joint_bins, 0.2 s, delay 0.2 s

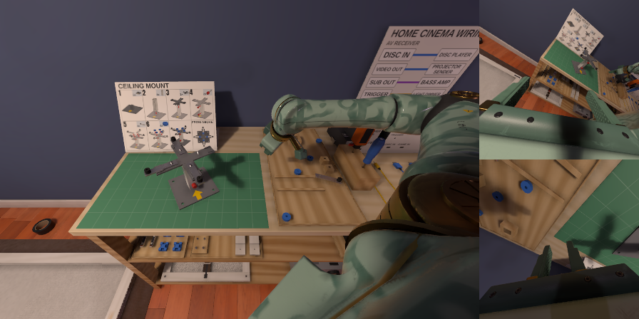R joints 92 86 -92 127 83 -91 65, 441 -442 145, 41 -26 -87, -6 95 -31, 30. L joints -31 45 82 140 -91 96 -30, 292 367 317, 67 -56 -48, -47 -83 32, 110. Torso joints 311. Base. Head -40 43. Camera 140 -53 531, 57 -47 -68, -64 -77 0

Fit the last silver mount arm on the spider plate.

130 154 117 133 120 137 39 69 128 128 128 128 128 128 128 255 128 128 128 128 128 128
